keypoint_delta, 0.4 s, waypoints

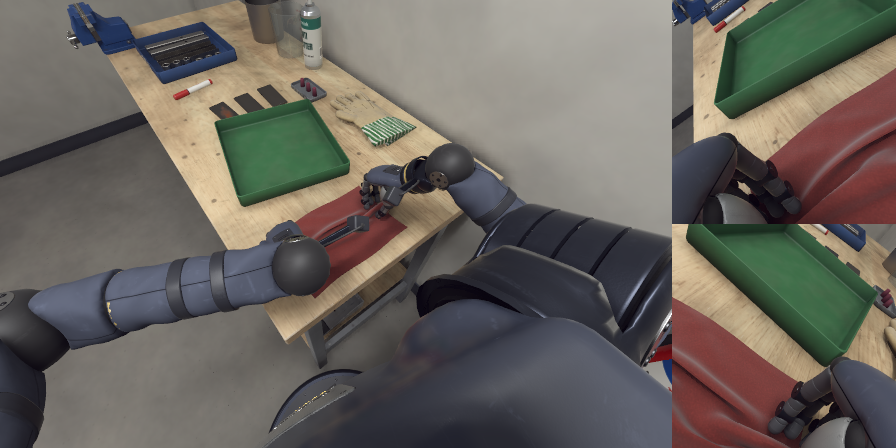R 84 511 398, -10 99 -4, -62 -4 78, 21, tips 15 26 125, 21 60 126, 4 64 125, -12 59 122, -28 59 109. L -72 511 275, 8 99 10, 55 4 -84, 19, tips 15 -26 125, 21 -57 126, 4 -62 125, -12 -60 122, -28 -90 109. Camera 527, 0 82 57, 100 0 0

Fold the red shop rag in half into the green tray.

R500503501488500515512501485t499510500i500488499m500492500r500490500l500492500 L499503501490499515509501486t499490499i500510498m499508500r500509500l500500500
